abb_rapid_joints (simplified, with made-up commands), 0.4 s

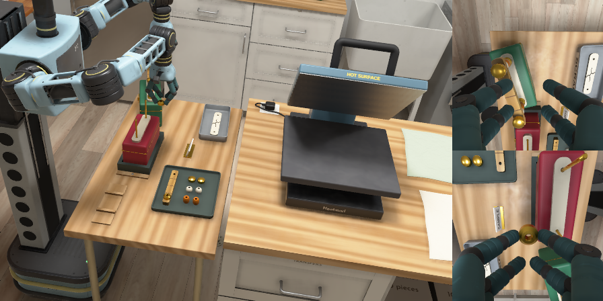R joints 109 15 -92 93 -72 92 78, 425 9 227, 1 -1 -100, -100 0 -1, 19, tips 18 -17 131, 19 19 131, -19 10 128, -19 -10 128. L joints 114 72 -88 124 -69 106 55, 360 268 261, 0 0 -100, 100 -1 0, 35, tips 18 26 131, 19 -25 131, -19 -25 131, -19 25 131. Torso joints 653. Base. Camera 736 -1334 1090, -4 79 -61, 99 12 9
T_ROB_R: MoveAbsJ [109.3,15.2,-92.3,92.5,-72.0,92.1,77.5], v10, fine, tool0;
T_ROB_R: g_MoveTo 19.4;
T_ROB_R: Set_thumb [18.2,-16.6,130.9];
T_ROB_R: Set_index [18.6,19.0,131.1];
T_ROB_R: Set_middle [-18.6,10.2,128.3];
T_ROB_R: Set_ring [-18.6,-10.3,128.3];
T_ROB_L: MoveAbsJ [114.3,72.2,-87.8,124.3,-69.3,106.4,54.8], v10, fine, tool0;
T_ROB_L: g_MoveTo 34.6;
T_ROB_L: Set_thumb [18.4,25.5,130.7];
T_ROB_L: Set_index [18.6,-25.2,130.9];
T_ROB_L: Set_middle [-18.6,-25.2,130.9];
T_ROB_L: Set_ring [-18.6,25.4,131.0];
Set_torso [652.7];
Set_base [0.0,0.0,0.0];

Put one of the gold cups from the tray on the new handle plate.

T_ROB_R: MoveAbsJ [111.6,9.8,-90.2,97.7,-68.5,90.7,88.8], v200, fine, tool0;
T_ROB_R: g_MoveTo 4.4;
T_ROB_R: Set_thumb [18.2,-11.9,129.8];
T_ROB_R: Set_index [18.6,9.2,128.2];
T_ROB_R: Set_middle [-18.6,11.0,129.0];
T_ROB_R: Set_ring [-18.6,-11.1,129.0];
T_ROB_L: MoveAbsJ [114.2,72.0,-87.9,124.2,-69.3,106.3,54.8], v10, fine, tool0;
T_ROB_L: Set_thumb [18.4,24.9,130.6];
T_ROB_L: Set_index [18.6,-25.3,130.9];
T_ROB_L: Set_middle [-18.6,-25.3,130.9];
T_ROB_L: Set_ring [-18.6,25.0,130.9];
Set_base [-0.1,0.0,0.0];
